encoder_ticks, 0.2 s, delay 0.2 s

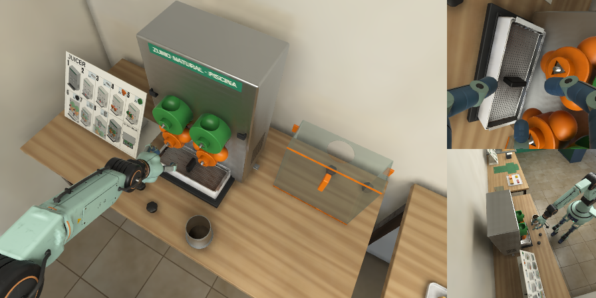R joints 11 22 95 4 15 22, 633 -130 224, 60 -13 -79, 62 -55 56, 58, tips 0 -37 147, 31 18 146, -32 19 147. Torso joints 198. Base. Camera 162 -371 1095, 53 4 -84, 10 -99 2
2177,2294,3130,2096,2222,2299,58,0,-37,147,31,18,146,-32,19,147,198,0,0,2048

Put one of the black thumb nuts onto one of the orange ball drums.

2157,2343,3052,2087,2349,2161,58,0,-37,147,31,18,146,-32,19,147,198,0,0,2048
